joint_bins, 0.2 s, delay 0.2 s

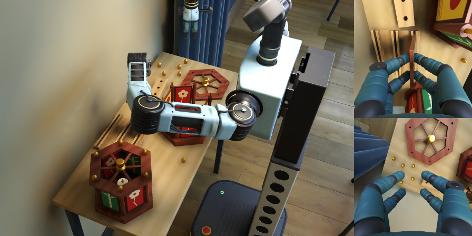R joints 120 69 -110 108 -78 94 101, 443 -322 244, 0 0 -100, -43 90 0, 28, tips 19 -22 131, 19 22 131, -19 21 131, -19 -22 131. L joints 103 32 -105 98 -81 80 -116, 476 105 162, 0 0 -100, -100 -1 0, 0, tips 18 6 129, 19 -9 130, -19 -9 130, -19 6 130. Torso joints 695. Base. Camera -65 1085 1285, 25 -64 -73, -92 -39 2

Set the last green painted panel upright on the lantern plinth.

128 128 128 128 128 128 128 64 128 128 128 128 128 128 128 128 128 128 128 128 141 117 137 117 142 143 136 0 128 128 128 128 128 128 128 128 128 128 128 128 128 128 128 128
